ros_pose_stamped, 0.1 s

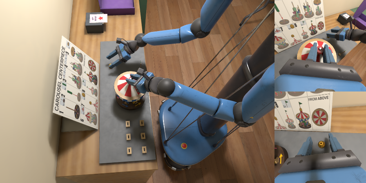R 587 -245 68, 81 19 -55, 23 -97 0, 56. L 480 -35 207, 62 -56 -55, -67 -74 0, 24. Base. Camera 515 499 1090, -6 -46 -88, -100 8 3
right_pose: {position: {x: 0.5869, y: -0.2453, z: 0.0680}, orientation: {x: -0.875, y: -0.104, z: -0.469, w: 0.055}}
right_gripper: {position: 0.0563}
left_pose: {position: {x: 0.4804, y: -0.0345, z: 0.2070}, orientation: {x: 0.821, y: -0.318, z: 0.443, w: 0.171}}
left_gripper: {position: 0.0237}
base: {forward: 0.0000, left: 0.0000, turn_left: 0.000}

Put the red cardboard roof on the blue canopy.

right_pose: {position: {x: 0.5869, y: -0.2453, z: 0.0681}, orientation: {x: -0.875, y: -0.104, z: -0.469, w: 0.055}}
left_pose: {position: {x: 0.4805, y: -0.0346, z: 0.2048}, orientation: {x: 0.821, y: -0.319, z: 0.443, w: 0.170}}
left_gripper: {position: 0.0397}
base: {forward: -0.0002, left: 0.0002, turn_left: 0.000}
